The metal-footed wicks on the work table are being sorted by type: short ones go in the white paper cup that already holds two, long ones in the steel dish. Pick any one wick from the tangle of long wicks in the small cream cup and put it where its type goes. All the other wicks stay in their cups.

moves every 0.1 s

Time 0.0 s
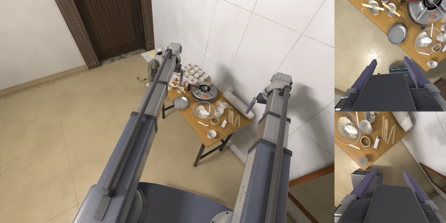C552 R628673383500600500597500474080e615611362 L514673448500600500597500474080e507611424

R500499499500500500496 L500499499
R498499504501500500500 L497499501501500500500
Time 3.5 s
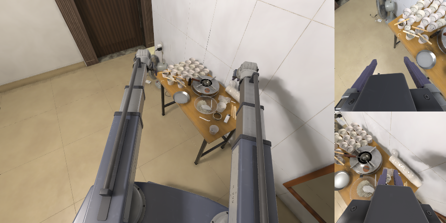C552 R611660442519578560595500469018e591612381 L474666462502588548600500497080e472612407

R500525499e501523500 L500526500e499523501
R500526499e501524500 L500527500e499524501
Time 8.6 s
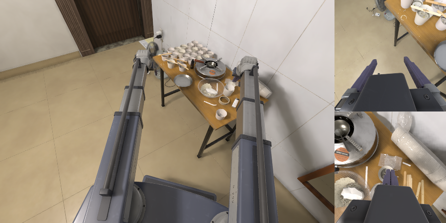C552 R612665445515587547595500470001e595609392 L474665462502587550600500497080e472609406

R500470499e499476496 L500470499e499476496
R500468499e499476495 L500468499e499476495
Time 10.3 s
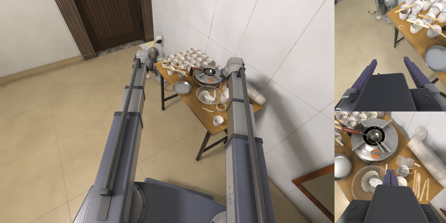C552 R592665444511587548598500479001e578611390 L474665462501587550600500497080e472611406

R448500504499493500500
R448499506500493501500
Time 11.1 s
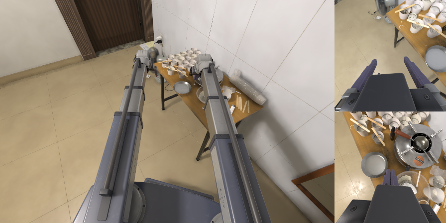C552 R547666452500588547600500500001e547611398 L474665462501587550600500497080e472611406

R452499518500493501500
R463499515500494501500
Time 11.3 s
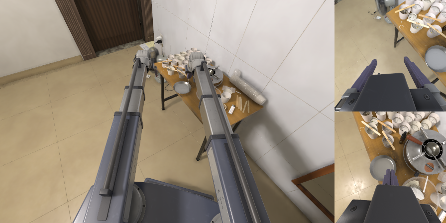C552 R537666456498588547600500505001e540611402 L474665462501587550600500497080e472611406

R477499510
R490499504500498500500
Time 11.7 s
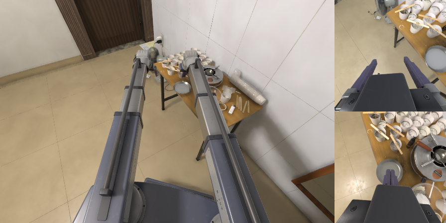C552 R531666459496589546600500509001e535611405 L474665462502587550600500497080e472611406

hold
hold
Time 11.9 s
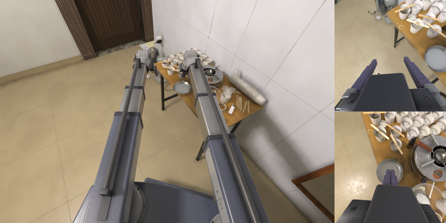C552 R531666459496589546600500509001e535611405 L474665462502587550600500497080e472611406

R501501500 L500501499
R501507500e500508500 L500507499e499508500
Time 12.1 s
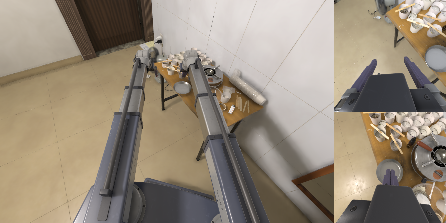C552 R531666459496588546600500509001e535610405 L474665462502587550600500497080e472610406

R500516499e499517501 L500516500e499517500
R500524499e499522502 L500523500e499522502
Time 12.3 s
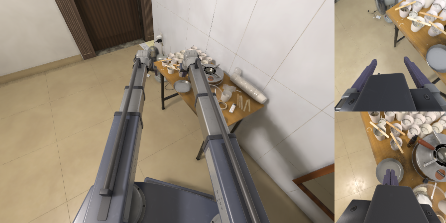C552 R531666459496588546600500509001e535611405 L474665462502587550600500497080e472611406

R500528499e499524504 L500528500e499524504
R501529500e499524505 L500529499e499524504
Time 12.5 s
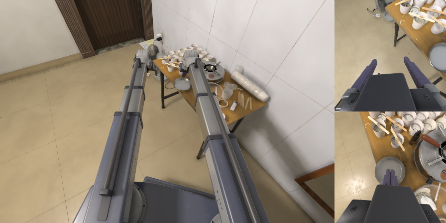C552 R531667459496589545600500509001e535609405 L474665462502587549600500497080e472609406

R500528500e499524503 L500528499e499524503
R500523500e500523499 L501523499e499523498
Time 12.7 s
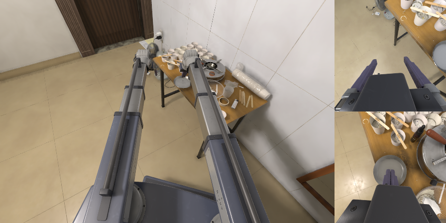C552 R531667459496589545600500509001e535611406 L474666462502587548600500497080e472611407

R500515499e500518496 L501515499e499518496
L501505499
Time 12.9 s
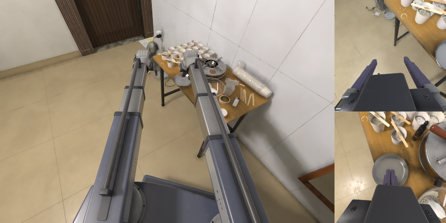C552 R531666459496589546600500509001e535611405 L474665462502587550600500497080e472611406

hold
L500497500
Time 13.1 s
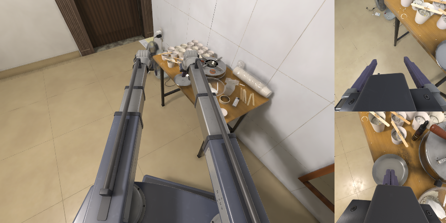C552 R531666459496588547600500509001e535611405 L474665462502587550600500497080e472611406

hold
hold
R500499500500501500535
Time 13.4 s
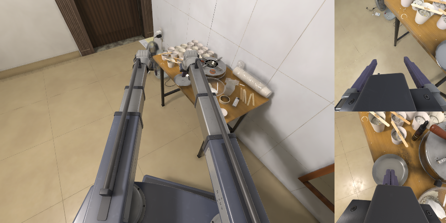C552 R531666459496588546600500509001e535611405 L474665462502587550600500497080e472611406

hold
R500499499500500500500
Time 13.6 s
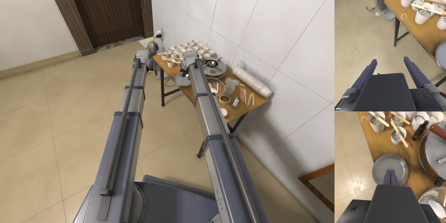C552 R531666459496589546600500508001e535611405 L474665462502587550600500497080e472611406

hold
hold
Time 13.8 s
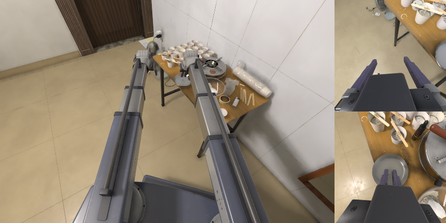C552 R531666459496589546600500508016e535611405 L474665462502587550600500497080e472611406

hold
hold
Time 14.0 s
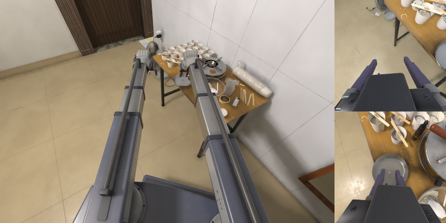C552 R531666459496589546600500508034e535611405 L474665462502587550600500497080e472611406

hold
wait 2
R500496500 L500496499
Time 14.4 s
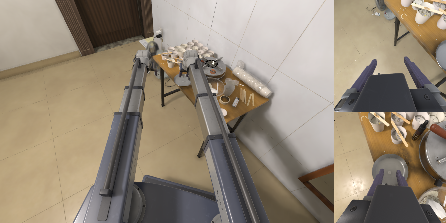C552 R531666459496589546600500508035e535611405 L474665462502587550600500497080e472611406

R500491500e500492500 L500491499e499492500
R500483499e500484500 L500483499e499484500
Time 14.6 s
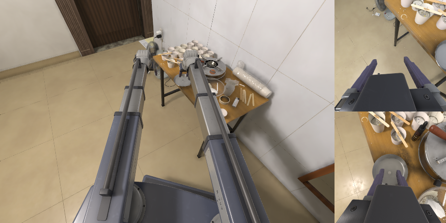C552 R531666459496589546600500508035e535610405 L474665462502587550600500497080e472610406

R500475499e500479498 L500475500e499479499
R500469499e500476496 L501469500e499476496
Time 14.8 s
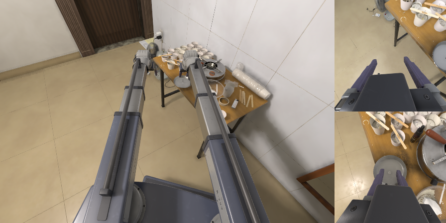C552 R531666459496588547600500508035e535611405 L474665462502586550600500497080e472611406

R500468500e500476496 L501468499e499476496
R501470500e500476498 L501470499e499476497
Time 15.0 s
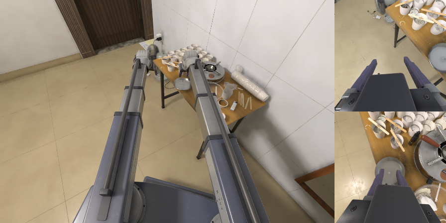C552 R531666459496588548600500508035e535611404 L474664462502586551600500497080e472611405

R501470500e500476499 L500470499e499476499
R501471499e500477499 L500471500e499477500
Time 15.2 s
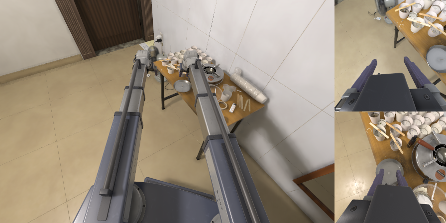C552 R531666459496588548600500508035e535611404 L474664462502586552600500497080e472611405

R500472499e500477500 L500472500e499477500
R500476499e499477503 L500476499e499477503
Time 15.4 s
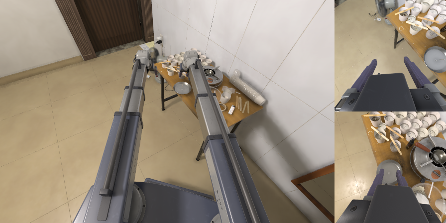C552 R531666459496588548600500508035e535609404 L474664462502586552600500497080e472609405

R500482500e499482504 L500482499e499482504
hold
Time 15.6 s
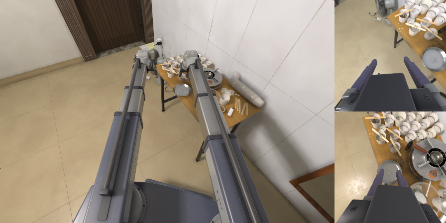C552 R531666459496588547600500508035e535610405 L474665462502586550600500497080e472610406

hold
hold
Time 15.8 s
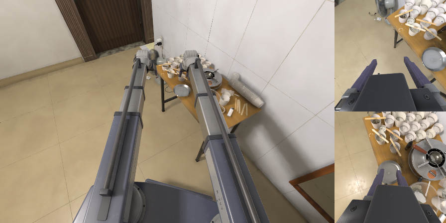C552 R531666459496589546600500508035e535611405 L474665462502587550600500497080e472611406

hold
hold
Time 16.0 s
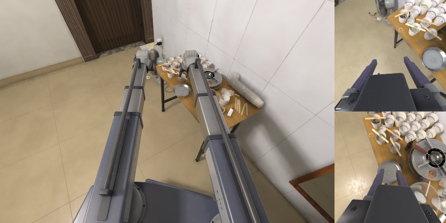C552 R531666459496589546600500508035e535611405 L474665462502587550600500497080e472611406

hold
hold
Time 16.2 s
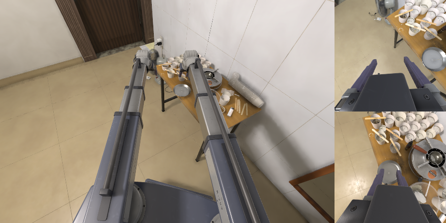C552 R531666459496589546600500508035e535611405 L474665462502587550600500497080e472611406

hold
hold
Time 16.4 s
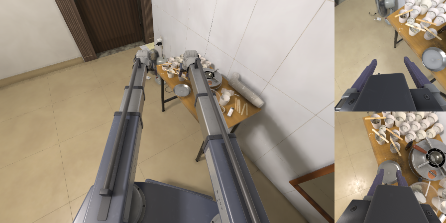C552 R531666459496589546600500508035e535611405 L474665462502587550600500497080e472611406

hold
hold
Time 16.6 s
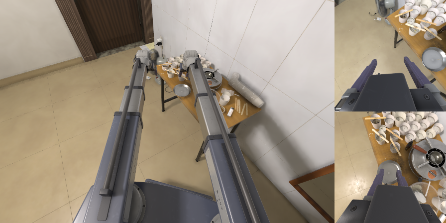C552 R531666459496589546600500508035e535611405 L474665462502587550600500497080e472611406

done
